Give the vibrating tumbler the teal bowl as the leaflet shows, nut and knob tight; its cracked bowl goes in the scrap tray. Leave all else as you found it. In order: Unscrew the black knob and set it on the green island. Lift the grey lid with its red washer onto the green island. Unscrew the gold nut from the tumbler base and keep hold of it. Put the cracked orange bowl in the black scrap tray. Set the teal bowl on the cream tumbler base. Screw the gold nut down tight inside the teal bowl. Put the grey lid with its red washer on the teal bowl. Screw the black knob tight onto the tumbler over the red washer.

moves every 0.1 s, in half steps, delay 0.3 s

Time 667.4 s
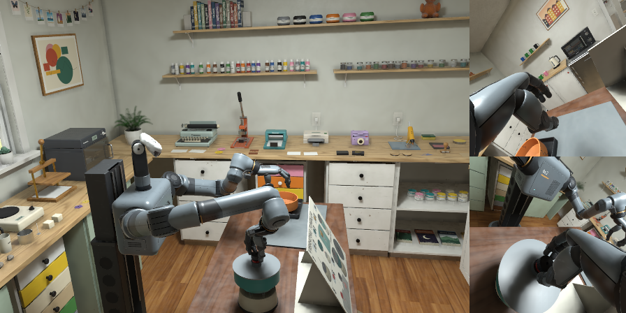C518 R510691548500600500450500587039t517519624i526574625m506575625r487540566e438647528 L544677661545589503411545493044t516483623i526423625m506423625r485423621e474704723

R502502502t500506500i500495500m500495500
Ri499494500
Rt500506500i499494500m500495500
Rt500500499i499494500m500495500
Ri500499500m500495500
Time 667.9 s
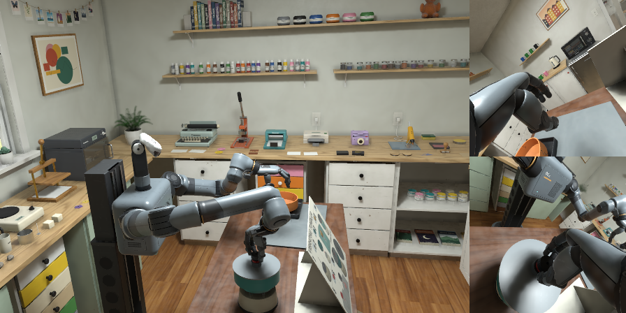C518 R510691548500600500450500586034t517521624i526572625m506572625r487540566e438647528 L544677661545589503411545493044t516483623i526423625m506423625r485423621e474704723

Rm500495500
Rt501503500i500496499m500499500
Rt501509499i499493499m500498499r500500499
Rt501512498i499491498m500497498r500500497
Rm500496498
R500502500500510500500t501511498m500495498r500500497
R500502500500534500500t501511498i499491498r500500497
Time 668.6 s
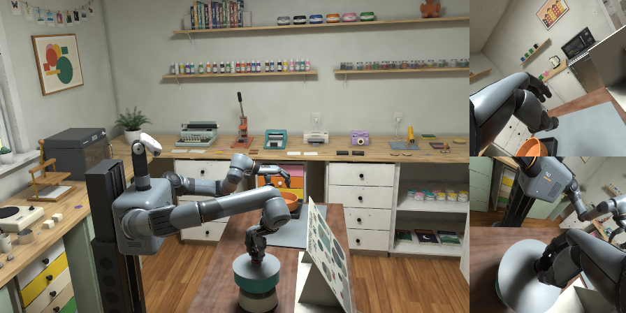C518 R510691548500600500450500586028t517522623i525568625m506567625r487540566e439647528 L544677661545589503411545493044t516483623i526423625m506423625r485423621e474704723

R500502500500560500500t501512498e451486475
R500502498500584500500t502513498r500500497
R500504498500600500500t502514497i499490497m500495498
R500504498500606500500t503515497m500494498r500501497e406494465
R500504498502608500500
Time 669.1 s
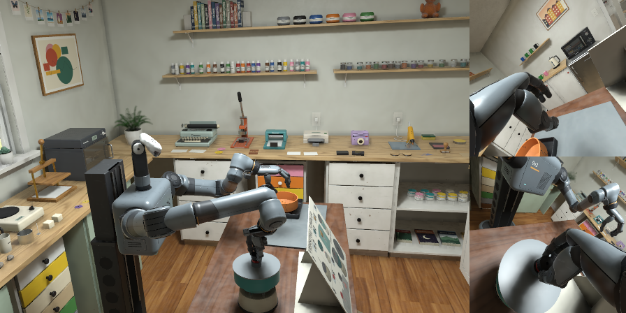C518 R510691548500600500471500596026t516523623i525567625m506566624r487540561e433646525 L544677661545589503411545493044t516483623i526423625m506423625r485423621e474704723

R501504496502608500500r500501498
R501504496500604500500r500501499
R500504498500600500500
R498504498500596500500
R498504498500598500500e474504499
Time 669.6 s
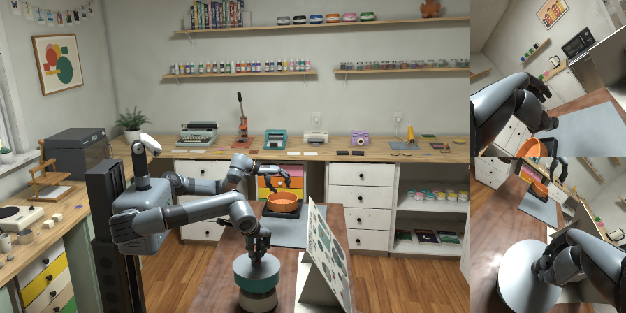C518 R510691547499600500562501578026t516524623i525568625m506566624r487541558e410646516 L544677661545589503411545493044t516483623i526423625m506423625r485423621e474704723

R498504498500598500500
R498504498498600500500
R498504498498606502500
R498502500498606502500e556460522
R498502500498606502500
